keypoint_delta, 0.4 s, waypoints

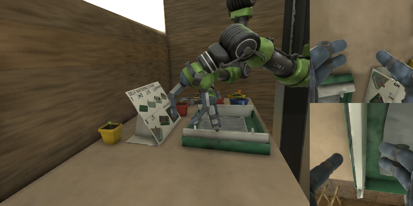R 225 262 652, 17 96 -23, 31 17 94, 50, tips 0 -35 146, 12 32 147, -12 32 147. L 73 153 478, -34 94 4, -89 -34 30, 41, tips 0 29 145, 12 -28 147, -12 -28 147. Base. Camera 356, -2 22 98, 100 9 0

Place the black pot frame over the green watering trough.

R383427579516512530463501547t500498500i500502500m500503500 L499500500497499501505502499t500500500i500500500m500500500
